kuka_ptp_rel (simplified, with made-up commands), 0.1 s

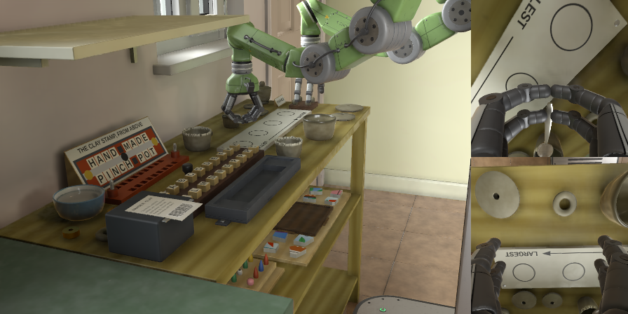R joints 9 -35 80 68 118 150 20, 423 -249 100, 0 0 -100, 0 100 0, 126, tips 18 -74 147, 18 74 147, -18 74 147, -18 -74 147. L joints -25 25 24 57 134 130 16, 561 -31 50, 2 -3 -100, 78 62 0, 0, tips 18 7 130, 18 -6 130, -18 -10 130, -18 10 130. Torso joints 707. Base. Camera -60 1404 453, 39 -87 -31, -91 -40 -3

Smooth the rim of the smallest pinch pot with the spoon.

L: PTP_REL {A1 -0.60, A2 0.51, A3 -0.38, A4 -0.31, A5 0.18, A6 -0.30, A7 0.79}
